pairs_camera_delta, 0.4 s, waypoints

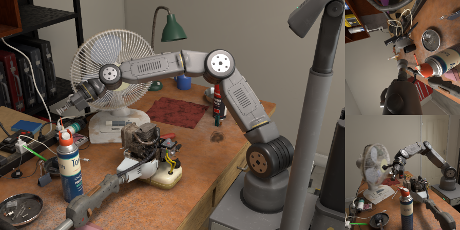R -356 -7 1222, -80 58 -17, 34 67 66, 40. Base. Camera 868, 1 -88 -47

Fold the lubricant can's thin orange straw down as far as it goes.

position x=-15 y=-2 z=+5 rotation rx=-1.2 ry=-1.6 rz=-0.2 | base forward=+0 left=+0 turn_left=+0.0
